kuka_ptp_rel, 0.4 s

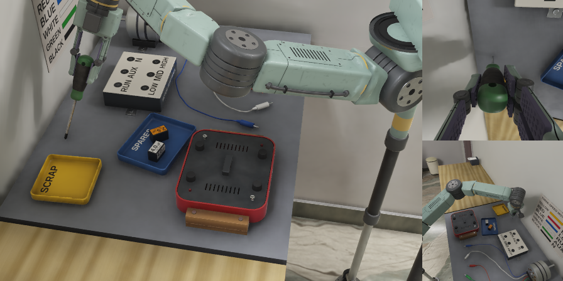R joints -21 108 86 80 99 100 47, 846 -141 154, 36 27 -90, -92 28 -28, 31. Torso joints 586. Base. Camera 660 885 886, -6 -73 -68, -100 8 0

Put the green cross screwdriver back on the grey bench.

PTP_REL {A1 8.37, A2 -2.41, A3 2.35, A4 -9.12, A5 -1.44, A6 0.95, A7 1.66}
GRIP(0.2)
SET_base({forward 0.1, left -0.4, turn_left -0.02})
